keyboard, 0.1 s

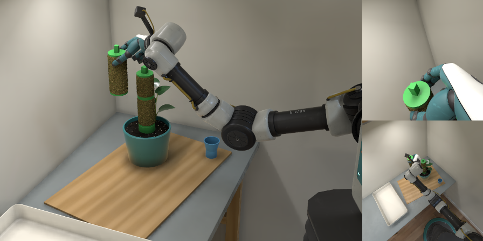R -185 586 1428, -80 59 8, 11 1 99, 47, tips 15 16 124, 24 77 125, 6 77 125, -10 43 56, -22 42 51. Base. Camera 1002, 0 49 87, 100 0 0

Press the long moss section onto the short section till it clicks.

> d9 r17 w11 e3 x15
